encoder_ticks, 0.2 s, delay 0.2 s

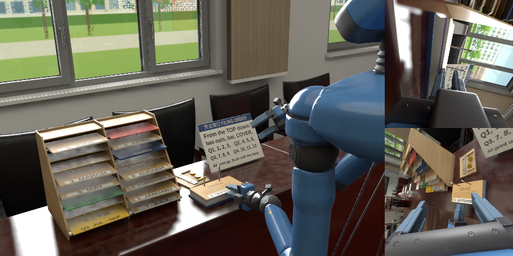R joints 4 32 121 50 -105 -150, 589 -87 1031, 49 70 -51, 25 -68 -69, 94. L joints -27 -8 112 -52 -34 141, 573 71 818, 99 -2 -12, 12 0 99, 17. Torso joints 501. Base. Camera -483 953 1509, 79 -53 -30, -57 -82 -3
2094,2417,3426,2616,850,344,94,1737,1963,3324,1452,1664,3649,17,501,0,0,2048

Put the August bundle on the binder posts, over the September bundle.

2094,2417,3425,2616,851,343,94,1877,1948,3400,1716,1711,3384,20,501,0,0,2048
